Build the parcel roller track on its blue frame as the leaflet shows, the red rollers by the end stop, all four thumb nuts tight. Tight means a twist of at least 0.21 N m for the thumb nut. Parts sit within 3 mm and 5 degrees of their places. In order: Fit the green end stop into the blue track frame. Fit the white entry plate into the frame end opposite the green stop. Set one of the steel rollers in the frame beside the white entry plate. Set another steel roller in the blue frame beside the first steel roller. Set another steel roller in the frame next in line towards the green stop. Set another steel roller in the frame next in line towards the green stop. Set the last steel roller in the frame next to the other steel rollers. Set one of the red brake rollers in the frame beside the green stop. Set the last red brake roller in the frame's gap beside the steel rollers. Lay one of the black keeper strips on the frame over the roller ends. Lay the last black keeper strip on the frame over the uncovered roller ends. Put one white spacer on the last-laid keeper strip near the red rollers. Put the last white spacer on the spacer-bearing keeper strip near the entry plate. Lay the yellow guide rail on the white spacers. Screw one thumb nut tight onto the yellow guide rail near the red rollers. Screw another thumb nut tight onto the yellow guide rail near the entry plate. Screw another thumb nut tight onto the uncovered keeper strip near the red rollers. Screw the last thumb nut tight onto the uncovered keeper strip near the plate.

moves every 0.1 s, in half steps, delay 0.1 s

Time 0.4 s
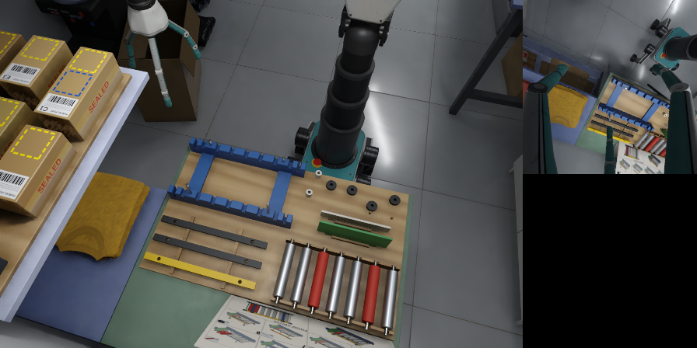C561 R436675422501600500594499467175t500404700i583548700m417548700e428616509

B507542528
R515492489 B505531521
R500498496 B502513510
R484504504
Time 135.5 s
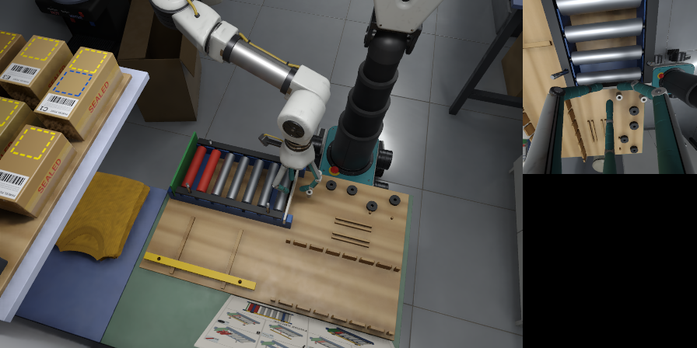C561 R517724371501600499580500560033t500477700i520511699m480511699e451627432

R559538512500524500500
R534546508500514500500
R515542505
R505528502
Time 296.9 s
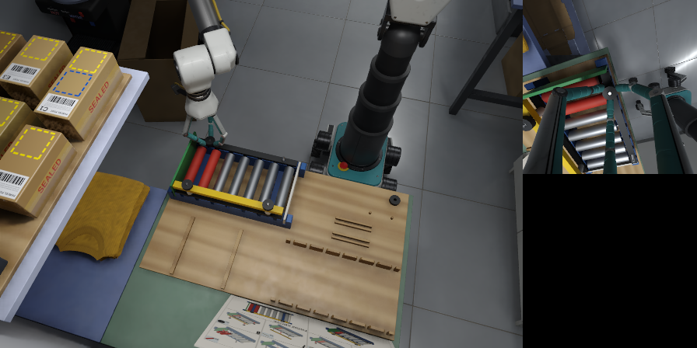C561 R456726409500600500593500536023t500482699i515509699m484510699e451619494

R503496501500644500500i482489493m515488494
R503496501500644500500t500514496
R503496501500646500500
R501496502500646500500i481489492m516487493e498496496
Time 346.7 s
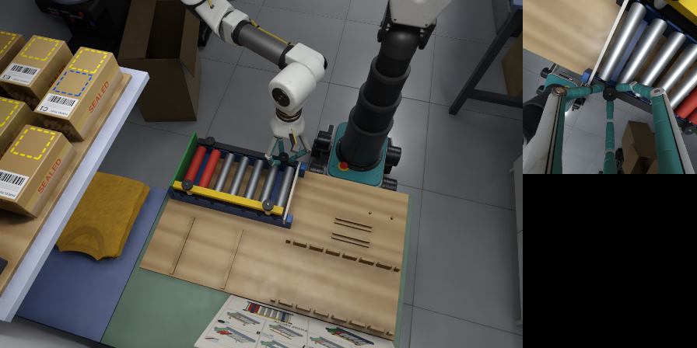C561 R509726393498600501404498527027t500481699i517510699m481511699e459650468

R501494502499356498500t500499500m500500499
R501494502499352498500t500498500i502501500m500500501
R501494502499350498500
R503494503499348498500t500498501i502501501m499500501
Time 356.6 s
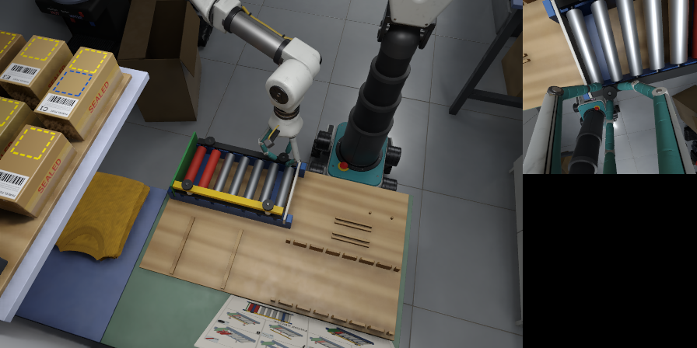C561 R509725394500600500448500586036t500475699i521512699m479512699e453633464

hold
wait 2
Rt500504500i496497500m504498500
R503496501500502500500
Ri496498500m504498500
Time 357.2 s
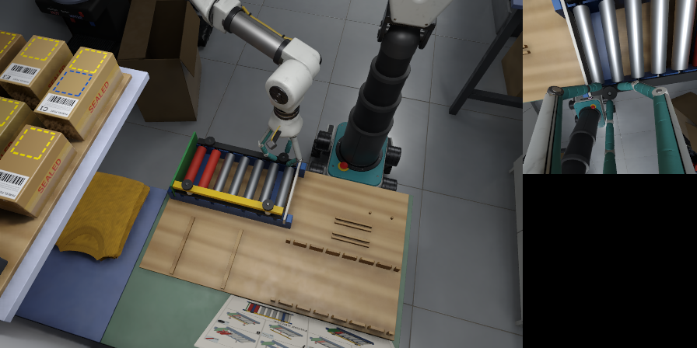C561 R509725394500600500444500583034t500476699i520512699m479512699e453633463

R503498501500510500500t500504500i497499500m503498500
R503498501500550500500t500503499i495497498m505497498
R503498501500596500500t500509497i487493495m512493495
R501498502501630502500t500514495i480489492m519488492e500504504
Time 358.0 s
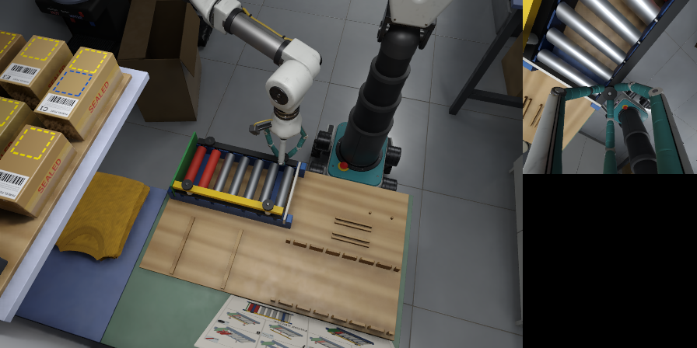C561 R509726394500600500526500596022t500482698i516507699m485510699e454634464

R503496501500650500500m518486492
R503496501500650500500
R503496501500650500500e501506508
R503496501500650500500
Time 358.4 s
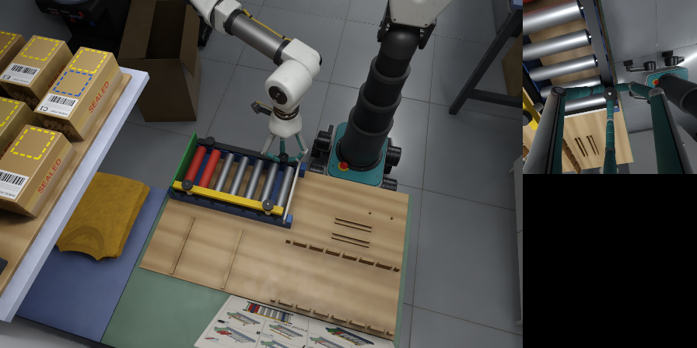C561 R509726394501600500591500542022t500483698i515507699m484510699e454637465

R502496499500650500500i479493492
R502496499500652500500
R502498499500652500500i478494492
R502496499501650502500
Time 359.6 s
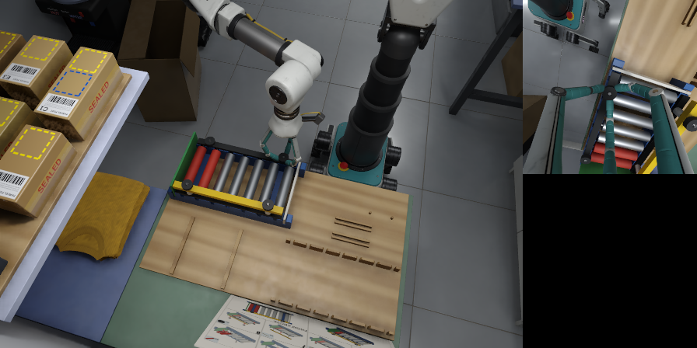C561 R509726394501600500445500417023t500482698i515508699m484509699e456644468

R501498502501650502500
R502498504500650500500
R502496504500642500500e502510510
R502496504500602500500
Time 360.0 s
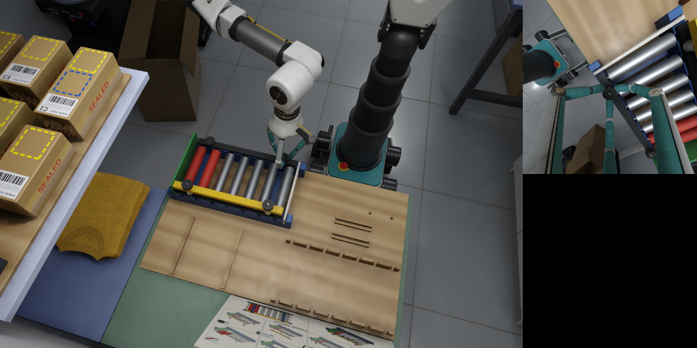C561 R509726393500600500401500489023t500482698i514508698m484509699e457647469

R502496504500556500500
hold
hold
hold
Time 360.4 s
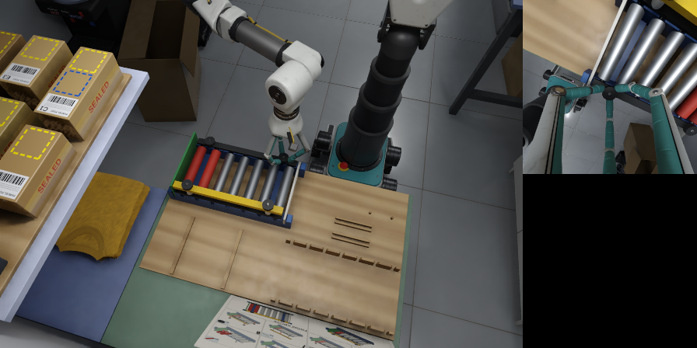C561 R509726393500600500406500533023t500482698i514509698m484509699e457648469

hold
Rt500506499i489497497m510494497
Rt500499500i500500501m501500500
R502498504501496502500i501501500m499500500
R503498503501488502500t500499500i501501500m499501500
R503498503500448500500t500499499i501502499m498501499
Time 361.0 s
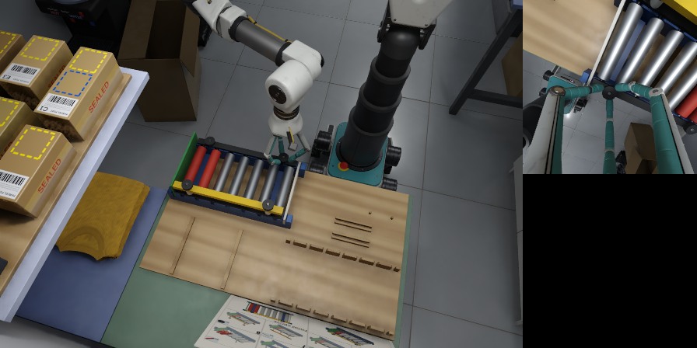C561 R509726394500600500406500533026t500480698i517509699m482509699e457648469

R503498503500404500500m499501500
R501498502500370500500m499501500
R503496501500356500500
R502496499500352500500t500501500
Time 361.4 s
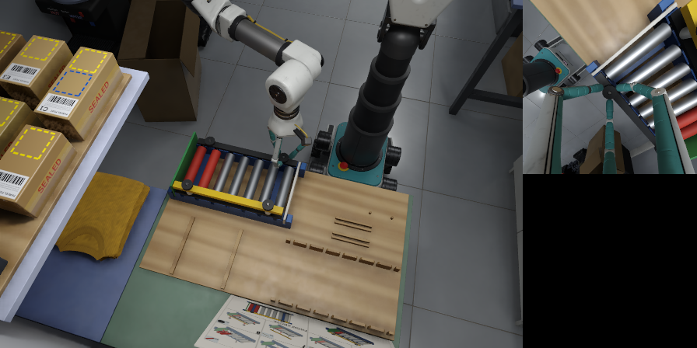C561 R509726394500600500402500480029t500479697i517511699m481511699e457647469

R503498501500350500500e492476497
R503498501500350500500i500499500
R503498501500350500500
R503498501500350500500t500500501i502500500m499500500
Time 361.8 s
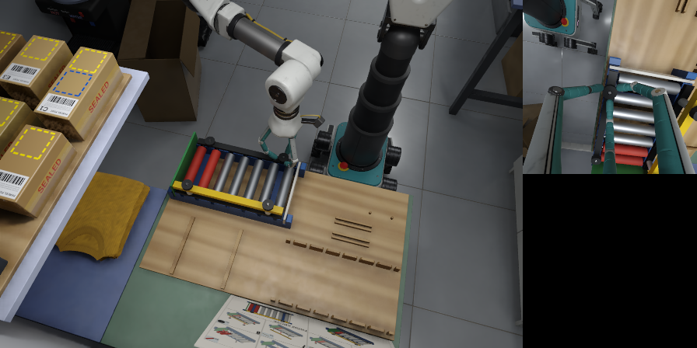C561 R509726394500600500451500413029t500480697i518511699m481511699e456644468

R503498501500350500500
R503496501500350500500i501501500
R503496501500350500500t500498500i501501500m499501500e494478496
R503498501500350500500t500497501i501501501
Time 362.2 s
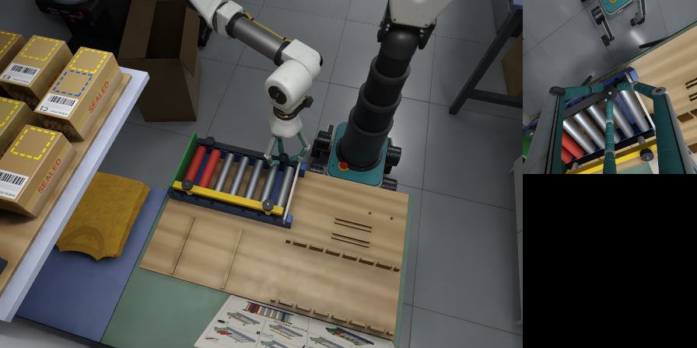C561 R509726394501600500535500406030t500479698i519511699m480511699e455642467

R503498501498350501500m499501501
R503498501498350501500t500498501i501501501
R503498501500350500500
R503496501500350500500
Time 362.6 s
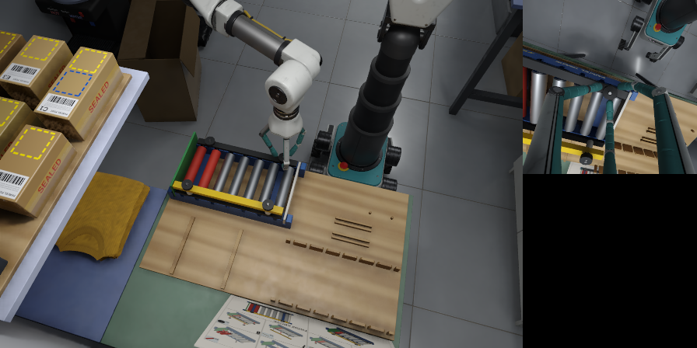C561 R509726394500600500594499466035t500476699i521512700m479512700e455639466

R503496501500350500500e495480498
R503498501500350500500
R503498501498350501500
R503498501498350501500
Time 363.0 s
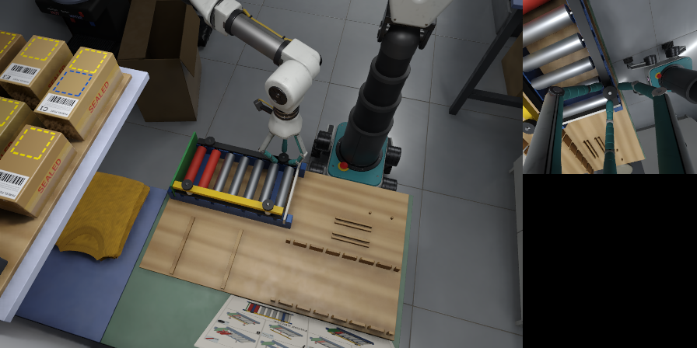C561 R509726394501600500587499550035t500476699i521512700m479512700e454636465

R503498501498350501500
R503496501500350500500
R503496501500350500500e496484500
R503498503500350500500
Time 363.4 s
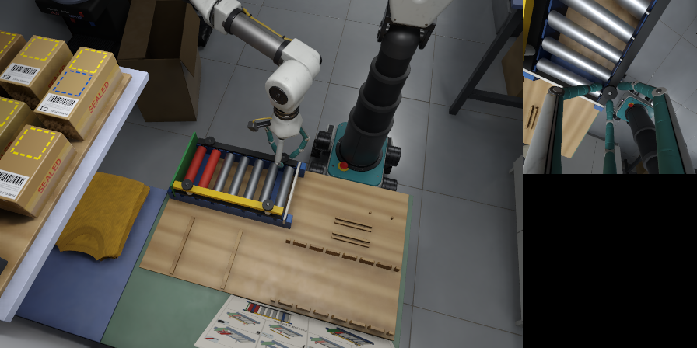C561 R509726394500600500518500598035t500476699i521512700m479512700e454635464

R501498502498358501500
R502498504498398501500
R501498502498444501500
R503498501
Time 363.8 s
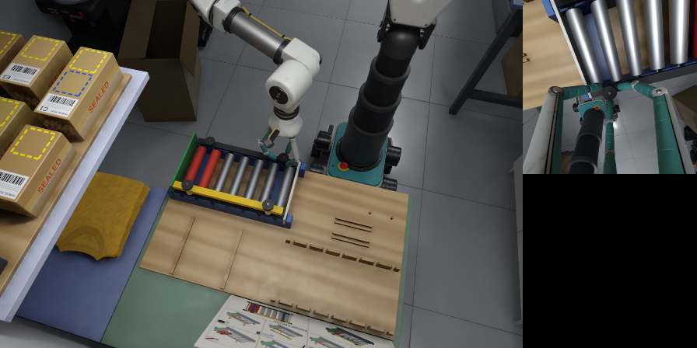C561 R509726394500600500448500586035t500476699i521512700m479512700e453633464

hold
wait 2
Rt500505500i495497500m505497500
hold
R503498501500502500500t500505500i495497500m505497500
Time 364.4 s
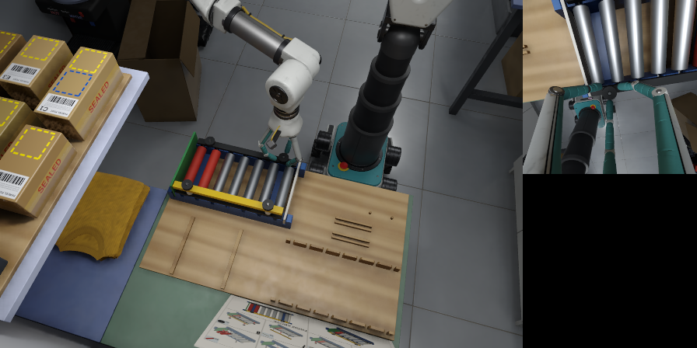C561 R509726394500600500444500583033t500477699i520512700m480511700e453633464

R503498501500510500500t500503499i496497498m505498498
R503498501500550500500t500508497i490494496m511494496
R503498501500596500500t500513495i484491493m517490493e500500504
R503498501500630500500t500511496i486494495m513491495
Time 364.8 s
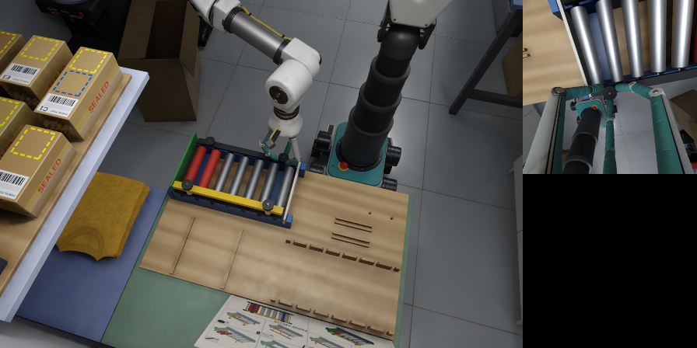C561 R509726394500600500451500587025t500480699i516509699m484510699e453633464

R503496501500644500500t500509497m512490495
R503496501500648500500
R503496501502650499500i486496496m512489495
R503496501502650499500t500510497i484495495
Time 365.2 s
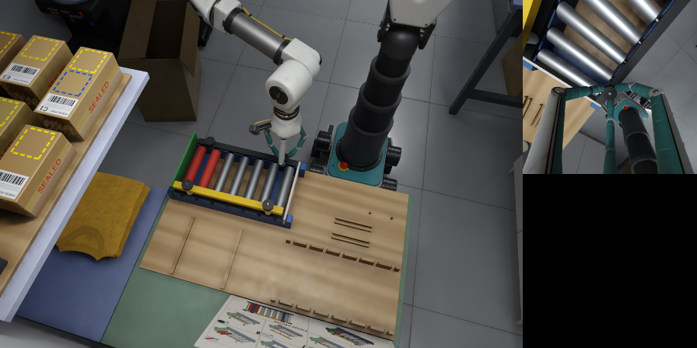C561 R509726394500600500526500597023t500482698i516508699m485510699e454634464

R503496501500650500500m513488494
R503496501500650500500t500509498i486496496m512489495e501506508
R503496501501650502500t500510497i484495494m514488494
R503496501500652500500i485496495m513489494
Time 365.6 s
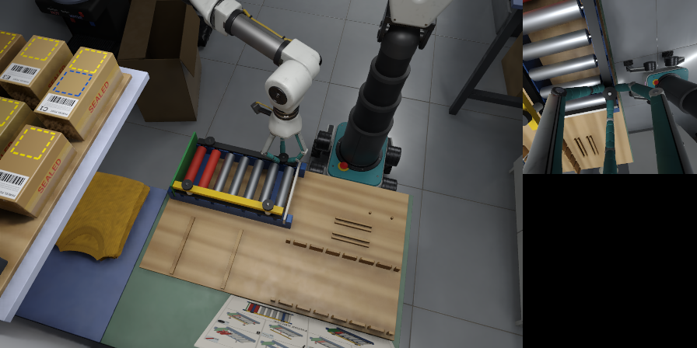C561 R509726394500600500590500543023t500482698i515508699m484510699e454637465

R503498501500652500500
R502496499500650500500t500509498m512489495
R502496499500650500500t500510497i483495495m514487494
R502496499500650500500t500508498i486496496m512489495e501508508
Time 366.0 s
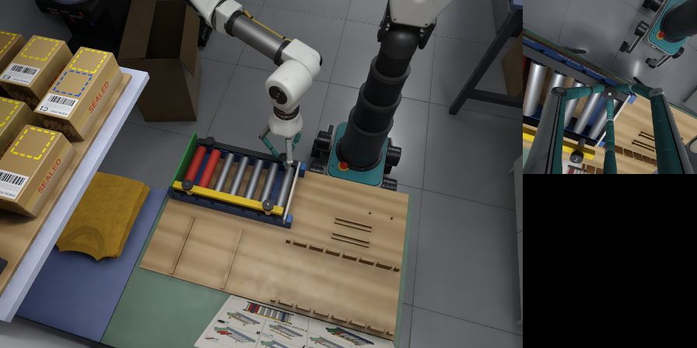C561 R509726394500600500591500458023t500482698i515509699m484510699e455639466

R502496499500650500500t500510497i484495495m514488494
R500498500500650500500t500512496i481494493m516487493
R500498500500650500500t500514495i479493492m518486492
R500496500500650500500
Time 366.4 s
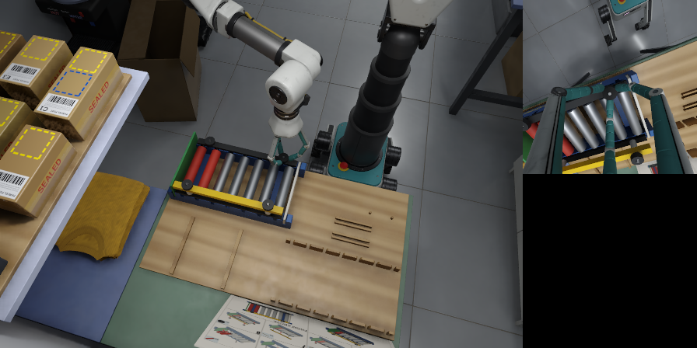C561 R509726394501600500528500404023t500482699i515509699m484509699e455641467

R500496500501650502500e501510508
R500496500501652502500t500513496m519485492
R501496502501652502500
R499496503500650500500
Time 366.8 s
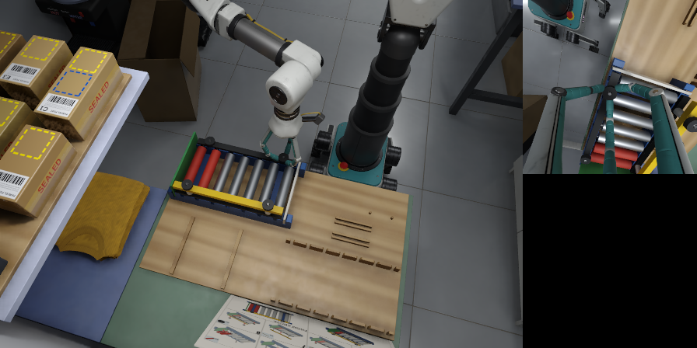C561 R509726394500600500445500417023t500482698i515508699m484509699e456644467

R499498503500650500500
R501498502500650500500e503510512
R502496504500642500500
R502496504500602500500
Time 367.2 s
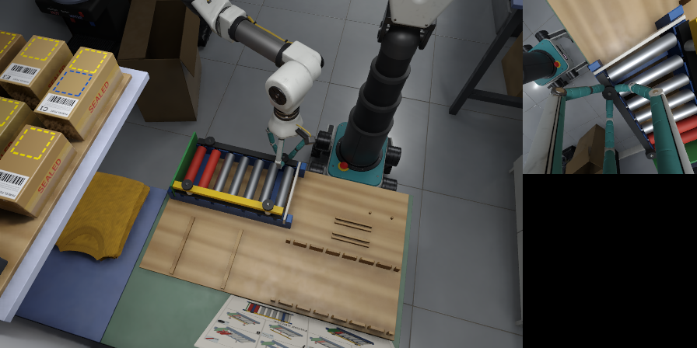C561 R509726393500600500401500488023t500482698i515508698m484509699e457647469

R502496504501556502500
hold
hold
hold
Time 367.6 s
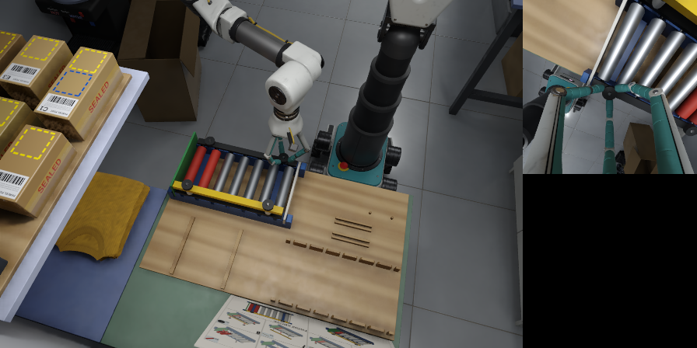C561 R509726393500600500406500533023t500482698i514508698m484509699e458648469

hold
Rt500507498i490497497m510493496
R502496504500498500500t500501500i500500501m500500501
Rt500499500i501501500m499500500
R503498503500488500500t500499500i501501500m499501500
R503498503500450500500t500499499i501501499m498501499
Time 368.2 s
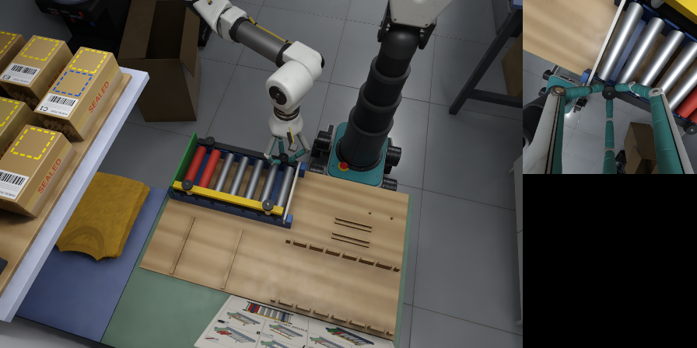C561 R509726394500600500406500533026t500480699i516509699m482509700e458648469

R503498503500404500500t500498500i501501500
R503498501500370500500m498501500
R503498501500356500500t500499500i501501500
R503498501500352500500t500501499e490476498
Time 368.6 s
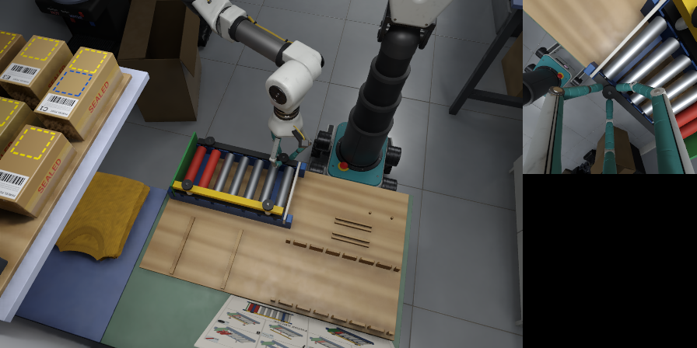C561 R509726394500600500400500491030t500478699i518510699m481510699e457647469

R503498501500350500500
R503496501500350500500t500501500i501500500
R503496501500350500500t500499501i502501500m499501500
R503498501500350500500t500498501
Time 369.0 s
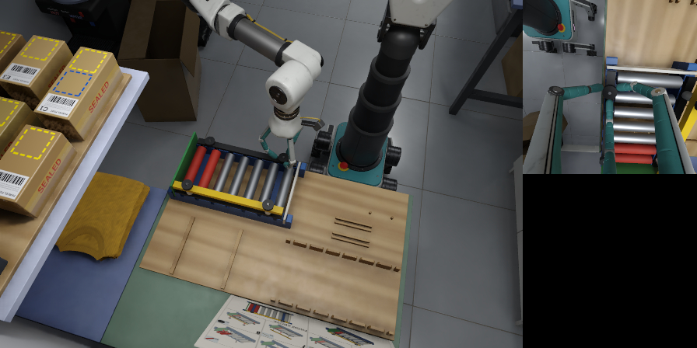C561 R509726394500600500442500418030t500479698i518511699m480511699e456644468

R503498501500350500500t500498501i502501500
R503498501500350500500e493478499
R503496501500350500500m500501500
R503498501500350500500t500499500
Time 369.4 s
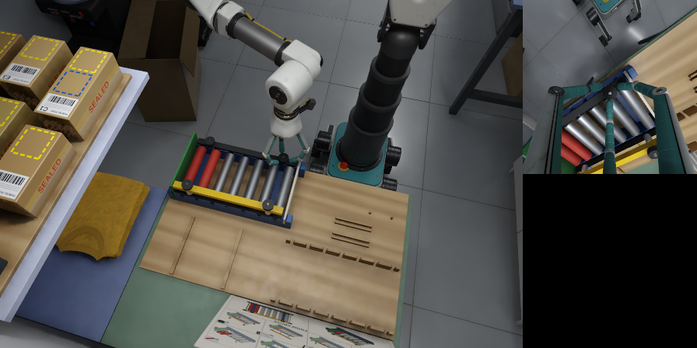C561 R509726394500600500525500403034t500476699i521512699m479511699e455642467

R503498501500350500500
R503498501500350500500
R503496501500350500500
R503498501500350500500e495480498
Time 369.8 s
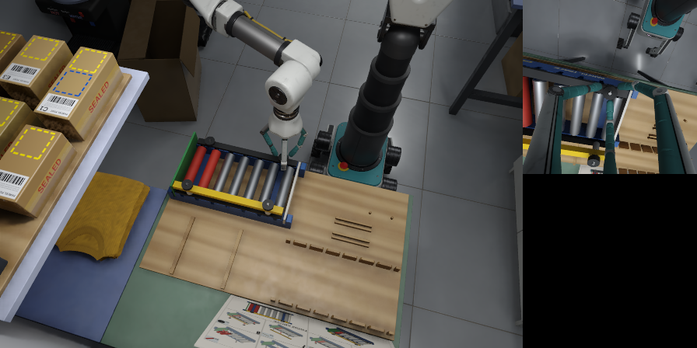C561 R509726394500600500590500456035t500475699i521512699m479512699e455639466

R503498501498350501500
R503498501498350501500
R503498501500350500500
R503496501500350500500
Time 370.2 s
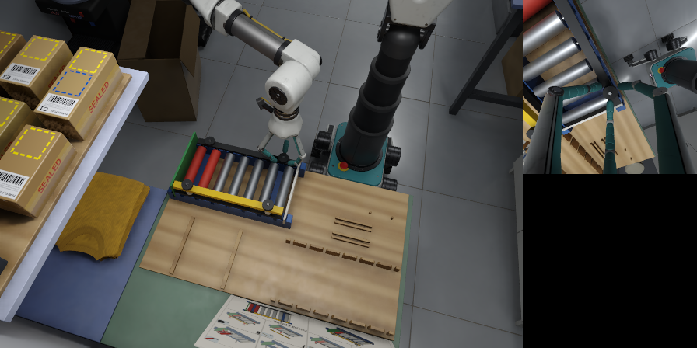C561 R509726394500600500592500540035t500475699i521512699m479512699e454637465

R503498501500350500500
R503498501498350501500
R503496501498350501500e495478498
R501498502498350501500
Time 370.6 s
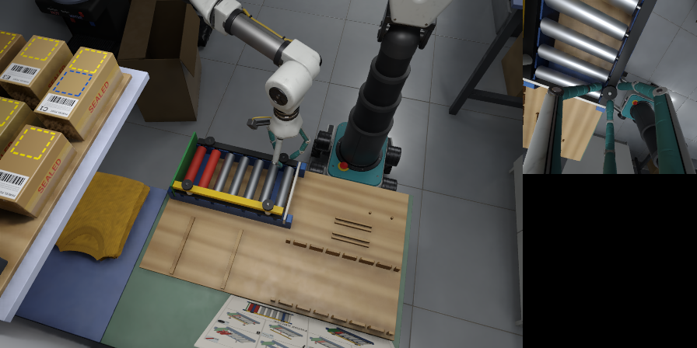C561 R509726394500600500529500596035t500475699i521512699m479512699e454635464

R501496502500358500500
R503498501500398500500
R503498501500444500500
R503498501
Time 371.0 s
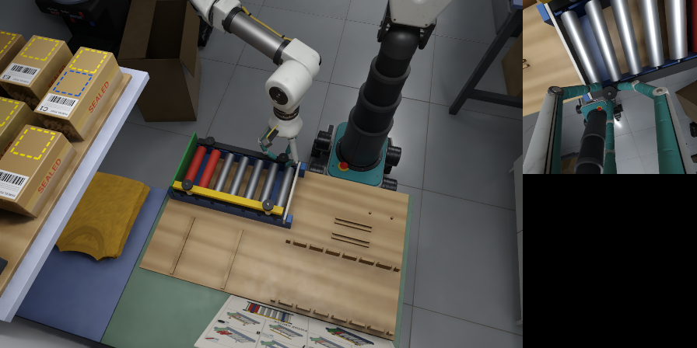C561 R509726394500600500452500588035t500475699i521512699m479512699e453632463

hold
hold
hold
Rt500504500i497498500m504498500
hold
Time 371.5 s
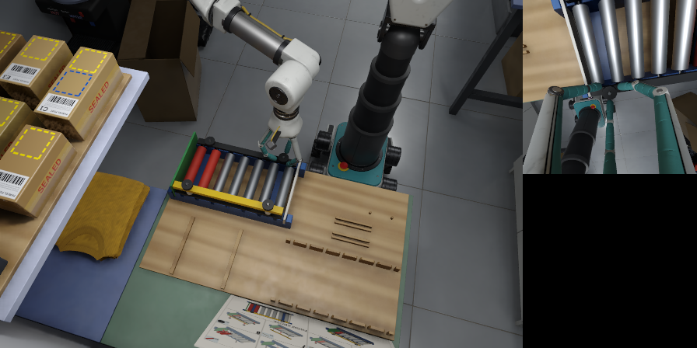C561 R509726394500600500444500583035t500476699i521512699m479512699e453632463

R503498501500502500500t500504500i497498500m503498500
R503498501500510500500t500504500i497498500m503498500
R503498501500548500500t500504500i497498500m504497500
R503498501501590502500t500499500i497498500m499500500
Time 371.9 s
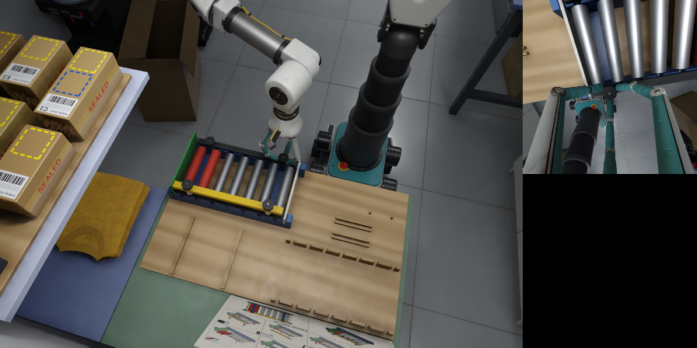C561 R509726394501600500447500585027t500480700i517510699m483510699e453632463

R501498502501622502500t500506498i493497498m507496498
R503498501500636500500t500516494i481491493m519489492
R503498503500640500500t500521492i474487489m526484488
R503498503500642500500t500517494i476489490m523485490
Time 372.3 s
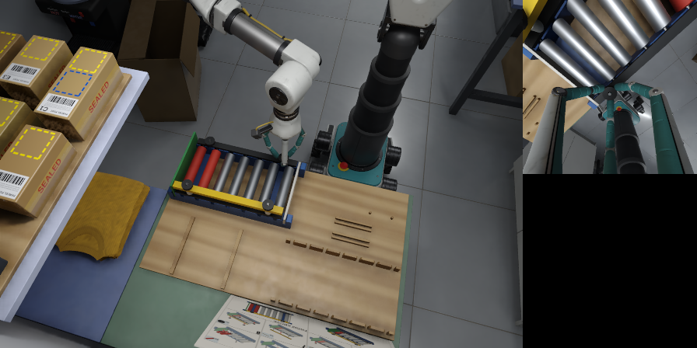C561 R509726394500600500512500599023t500483698i516507699m485511699e454634464

R503496503500642500500m522484490e502506506
R504496500500642500500t500517494i475490490m524483489
R504496500500642500500t500516495i476491491m522484490
R504496500500642500500t500517494i475490490m524483489
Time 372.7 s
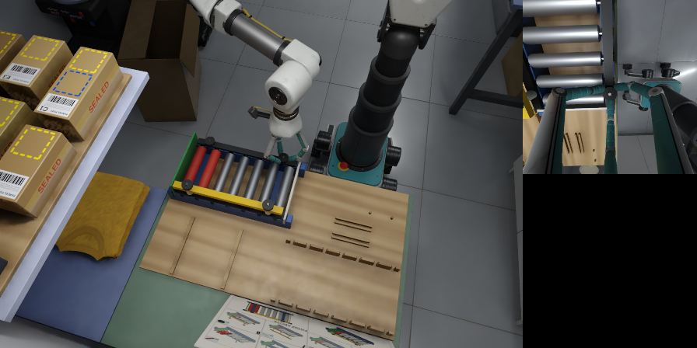C561 R509726394500600500580500559022t500483698i516506698m485511699e454636465

R504496500500642500500i474491490
R502496499500642500500t500520493i471489488m527481487
R502496499500642500500t500523492i468487486m530479485e501506508
R502496499500642500500t500524491i466486485m532478484
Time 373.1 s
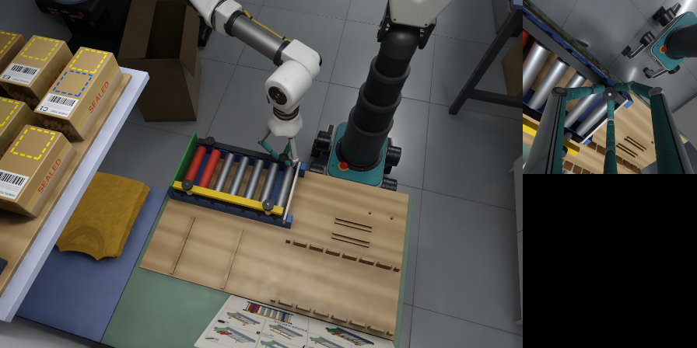C561 R509726394501600500598499482022t500483698i516506698m485511699e454638466

R502496499500642500500i466487485
R502496499500642500500m531477484
R502496499501642502500
R502496499501642502500
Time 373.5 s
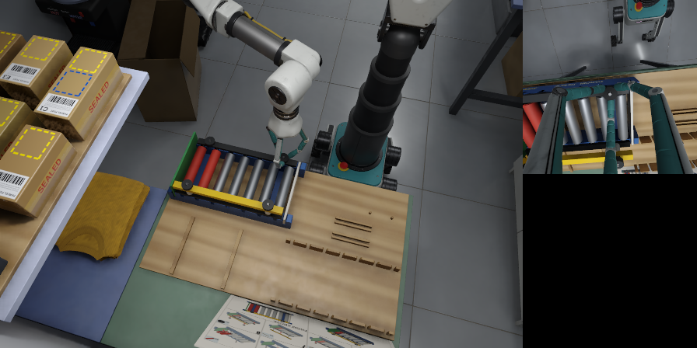C561 R509726394501600500554499416021t500484698i516506698m485511699e455640467

R502496499501642502500i465488484e499508509
R500496500500642500500
R500496500500642500500
R498496501500634500500
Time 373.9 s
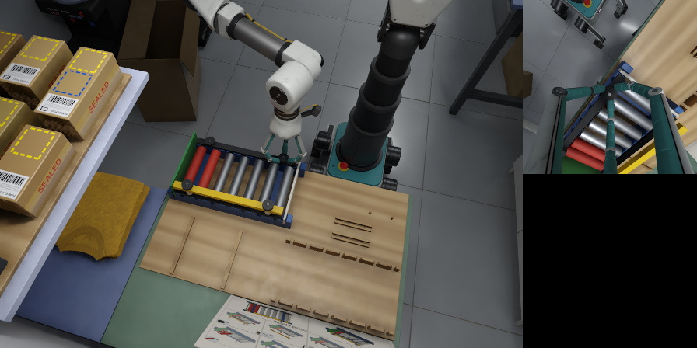C561 R509726394501600500475500403021t500484698i516506698m485511699e456643467

R498496501500598500500
Ri464490484m531476483
Rm529474484
Ri462493484m527473484
